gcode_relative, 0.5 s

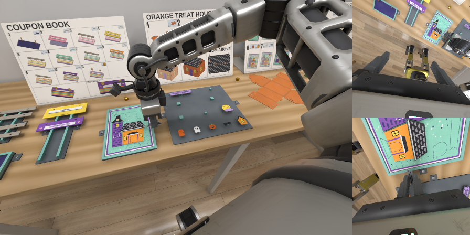R 411 -106 48, 0 0 -100, 97 -23 0, 12. L 362 178 454, 0 0 -100, 0 -100 0, 110. Base. Head -27 48. Camera 110 -36 406, 59 -30 -75, -46 -89 0

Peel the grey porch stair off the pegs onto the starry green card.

T1 G91 G1 X-24.6 Y75.3 Z-8.5 A0.0 B0.0 C0.0 S0.0
